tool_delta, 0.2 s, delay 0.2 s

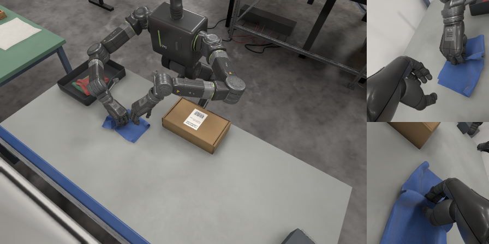R -283 1027 762, 0 100 0, 83 0 -56, 0, tips 17 43 121, 23 59 125, 4 58 125, -13 54 122, -28 55 110. L -161 891 682, 0 100 1, 96 0 28, 30, tips 15 -24 124, 21 -69 125, 4 -70 126, -12 -70 121, -27 -72 109. Base. Camera 1883, 2 80 59, 100 -3 0

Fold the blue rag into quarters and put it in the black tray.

R500500484t502523489i498483493m501492496r500499500l500501500 L500500500500500500499t500500500i499500501m500500500r500501500l499500500
